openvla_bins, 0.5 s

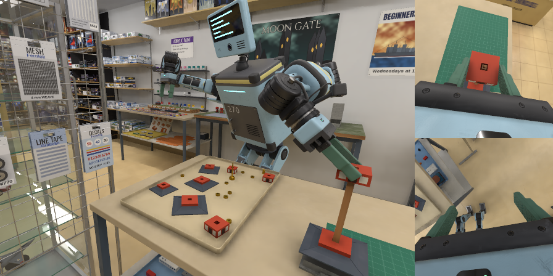R -239 -248 1218, -17 98 14, -58 -21 78, 110. L 285 59 413, 60 75 -27, -59 19 -79, 53. Base. Camera 386, 3 -97 -25

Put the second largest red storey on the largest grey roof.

128 128 128 128 128 128 255 123 196 148 128 128 128 101 128 128 128
